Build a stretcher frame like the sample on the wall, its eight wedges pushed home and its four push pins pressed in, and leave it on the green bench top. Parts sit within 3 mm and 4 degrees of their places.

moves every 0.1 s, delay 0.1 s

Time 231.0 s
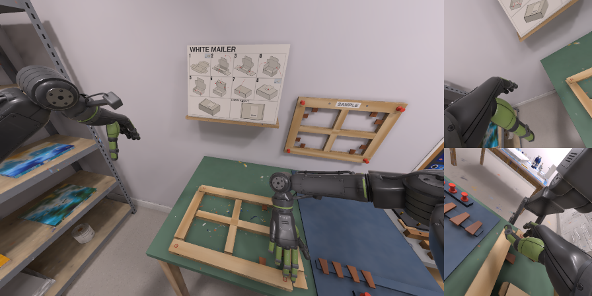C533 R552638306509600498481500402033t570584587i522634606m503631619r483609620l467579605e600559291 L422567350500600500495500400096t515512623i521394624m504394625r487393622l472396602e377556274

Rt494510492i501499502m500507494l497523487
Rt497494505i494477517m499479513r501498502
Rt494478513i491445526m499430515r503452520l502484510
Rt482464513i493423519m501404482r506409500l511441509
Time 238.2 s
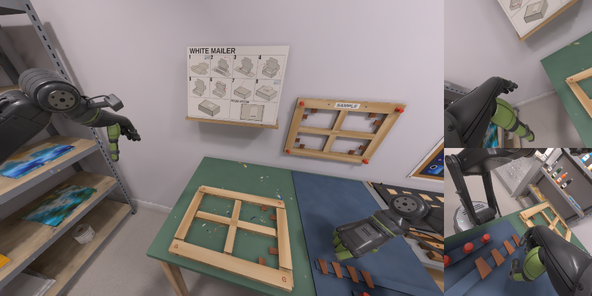C533 R597636297501600501401501489018t517524606i517570608m506544574r490540566l478539559e632562237 L422568350500600500495500400096t515512623i521394624m504394625r487393622l472396602e377556274

R531505484500526500500e499508459
R524510488500521500500e497507470
R513514493500512500500t500503499i500496499m500500498r500500498l501500498e498504488
R504515498t500501500i500499500m501500500r500499500l501500500
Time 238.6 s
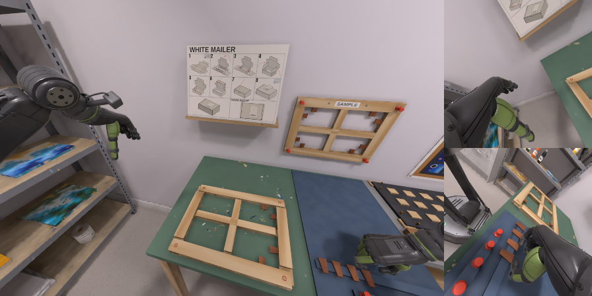C533 R609638291500600501403500525017t517523606i518568608m506544574r490540566l478539559e632564220 L422567350500600500495500400096t515512623i521394624m504394625r487393622l472396602e377556276

R500510500t500504499i500497499m500500499r500500499l500500499
Rt500501500i500502500m500500501r500500501l500500501
hold
hold
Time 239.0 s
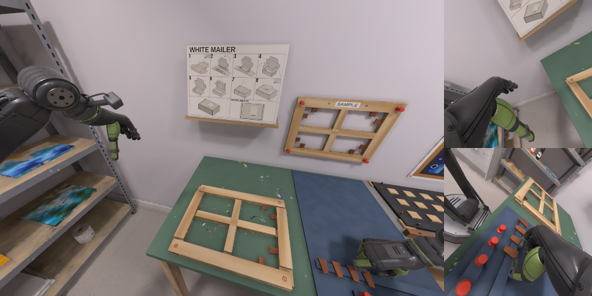C533 R610642291500600501403500526013t517526606i518566607m506544574r490540565l479539559e632564220 L422567350500600500495500400096t515512623i521394624m504394625r487393622l472396602e377556275

hold
hold
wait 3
R498499499
hold
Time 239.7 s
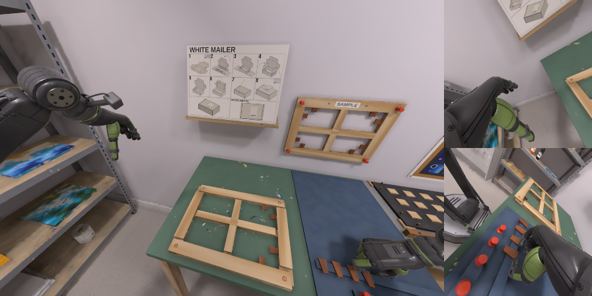C533 R610642291500600501403500526015t517526606i517568607m506544574r490540566l479539559e632564220 L422567350500600500495500400096t515512623i521394624m504394625r487393622l472396602e377556275

R499498500
hold
hold
R500501499501500502500
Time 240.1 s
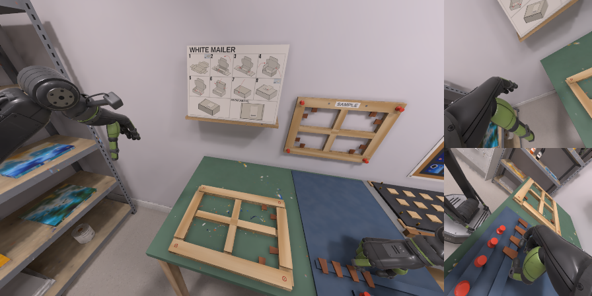C533 R609642291500600501403500526015t517526606i517568607m506544574r490540566l479539559e632564220 L422567350500600500495500400096t515512623i521394624m504394625r487393622l472396602e377556275

R501503499502500504500
R502504499502500505500
R502505500501500505500
R501505500501500504500
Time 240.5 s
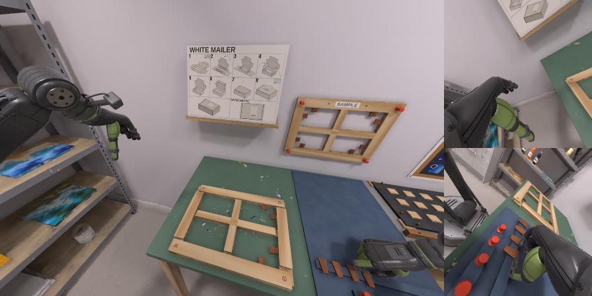C533 R610643291494600503403494525015t517526606i517568607m506544574r490540566l479539559e632564221 L422567350500600500495500400096t515512623i521394624m504394625r487393622l472396602e377556275

R501504500502501504500
R501504499
R499504499
R499503499
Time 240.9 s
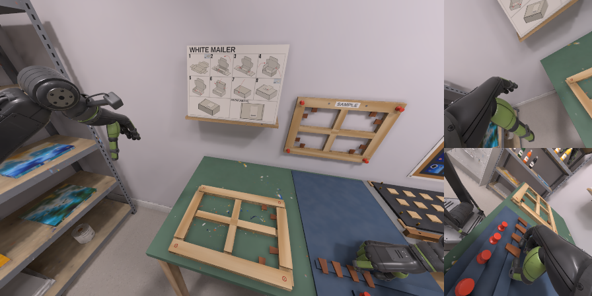C533 R610646291490599505404489526015t517526606i517568607m506544574r490540566l479539559e633564222 L422567350500600500495500400096t515512623i521394624m504394625r487393622l472396602e377556275

hold
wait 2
Rt500504501i500496501
hold
Ri500495500
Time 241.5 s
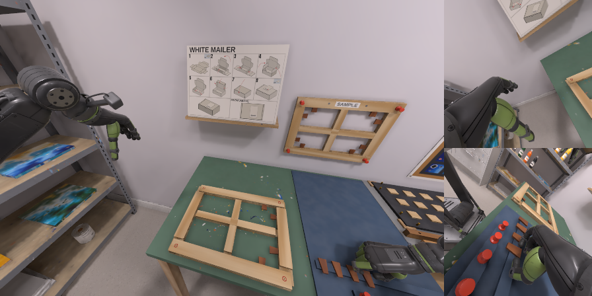C533 R610646291490599505404489526014t517527606i517567607m506544574r490540566l479539559e633564223 L422567350500600500495500400096t515512623i521394624m504394625r487393622l472396602e377556275

Rt501503500i501495500
Ri501495500
Rt500499499i500498499
Rt500502497i500496497m500500498r500500498l500500499
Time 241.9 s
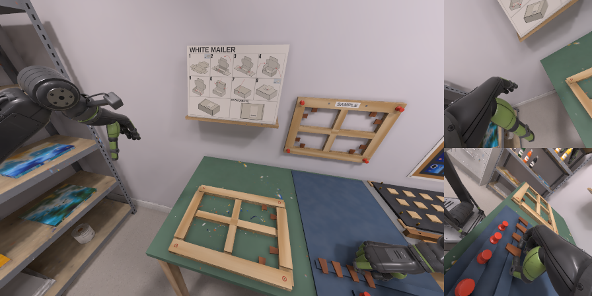C533 R610646291490599505404489526009t517529607i518563609m506544574r490540566l479539559e633564223 L422567350500600500495500400096t515512623i521394624m504394625r487393622l472396602e377556275

Rt500506496i501494496m500500497r500500497l500500497
Ri501493497m500500497l501500497
Rt501508497i502491496m500500497r500500497
Rm500500497r500500497l501501498
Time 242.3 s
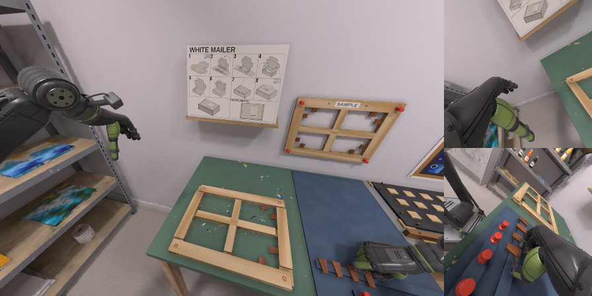C533 R610646291490599505404489526009t517530606i518563608m506544571r490540563l479539557e633564223 L422567350500600500495500400096t515512623i521394624m504394625r487393622l472396602e377556275

Rm500500497l500500498
Rm500500497r500500497l500500498
Rm500500497l500500498
Rt500508496m500500497r500501497l500501498
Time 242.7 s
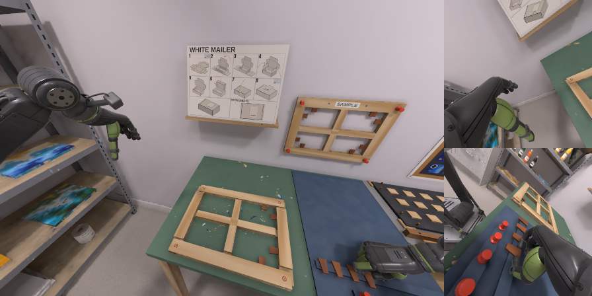C533 R610646291490599505404489526009t518529607i518563608m506544567r490540560l479540554e633564223 L422567350500600500495500400096t515512623i521394624m504394625r487393622l472396602e377556275

R499493499
R500484499m500501497l500501498
R495476500500501500500r499501498
R486474503500504500500
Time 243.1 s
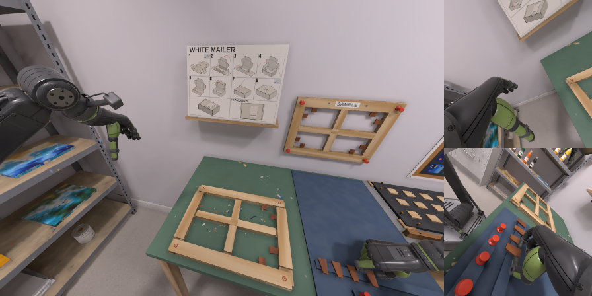C533 R610642291490599505404489526009t518530607i518563608m506544564r490541557l478541552e632564221 L422567350500600500495500400096t515512623i521394624m504394625r487393622l472396602e377556275

R475479505499508500500
R465488508499511499500r500502499l500501499
R461496509500513499500
R462498509500513500500
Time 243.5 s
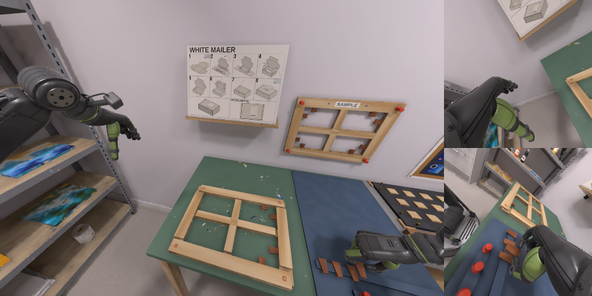C533 R598635295491600505408490538009t518530607i518563608m506545563r490543556l478542551e632564217 L422567350500600500495500400096t515512623i521394624m504394625r487393622l472396602e377556275

R465499507500512500500
R468499507500511500500
R472499506500509500500
R476499505500508500500
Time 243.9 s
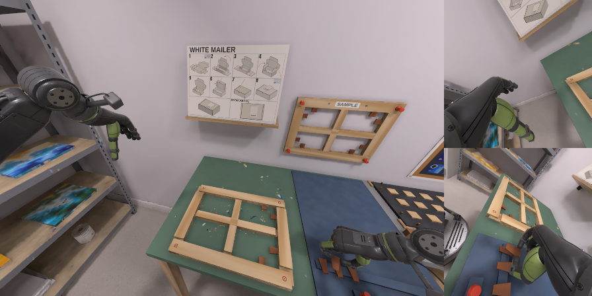C533 R584635298493600506416491554009t518530607i518563608m506545563r490543555l478542550e632563219 L422567350500600500495500400096t515512623i521394624m504394625r487393622l472396602e377556275

R480499504500507500500
R481499504500506500500
R482499504500506500500
R482499503500507500500
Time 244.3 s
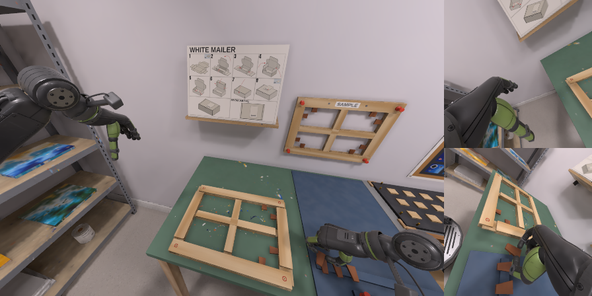C533 R575635301493600506422491562009t518530607i518563608m506545563r490543555l478542550e633563223 L422567350500600500495500400096t515512623i521394624m504394625r487393622l472396602e377556275

R483499503500506500500
R484499503500505500500
R486499503500505500500
R486499503500505500500
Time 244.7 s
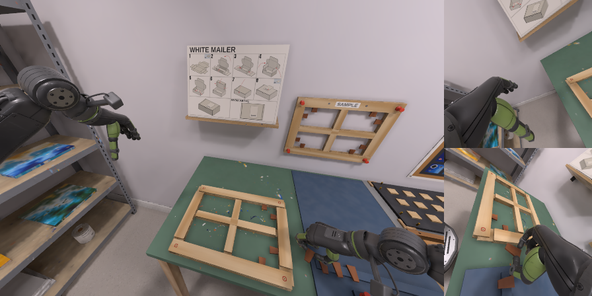C533 R568635302494600507427491568009t518530607i518563608m506545563r490543555l478542550e633563228 L422567350500600500495500400096t515512623i521394624m504394625r487393622l472396602e377556275

R486499502500505500500
R486499502500505500500
R486499503500505500500
R485499504500505500500
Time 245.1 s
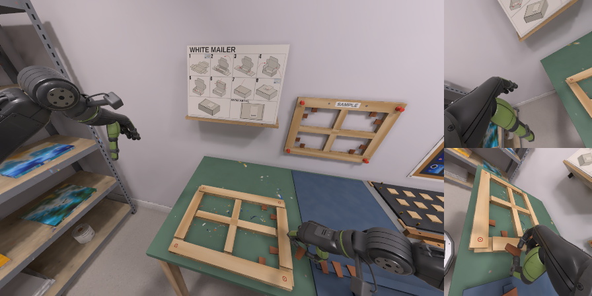C533 R562635304495600507433491573009t518530607i518563608m506545563r490543555l478542550e633563234 L422567350500600500495500400096t515512623i521394624m504394625r487393622l472396602e377556275

R483499503500506500500
R480499504500507500500
R478499505500508500500
R478499505500508500500e492504530
